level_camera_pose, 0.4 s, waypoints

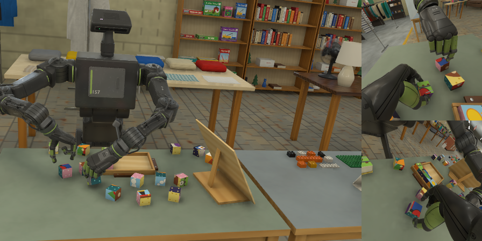R -380 667 1351, -1 100 0, 81 1 59, 34, tips 15 13 124, 15 80 125, 7 43 75, -10 41 66, -21 39 59. L -254 697 1302, -23 91 34, 84 0 54, 23, tips 15 -19 124, 15 -71 125, 7 -44 70, -10 -40 63, -21 -39 57. Base. Camera 742, 4 33 94, 99 -11 0
R405667588499600500581501559034t500500500i500500500m500500500r500500500l500500500 L436674576477591534584500554023t500500500i500500500m500500500r500500500l500500500 B500500500

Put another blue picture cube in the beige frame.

R408668588499600499580501559034m500500499l501500499 L439676572486596522584500554008t499496500i500503500
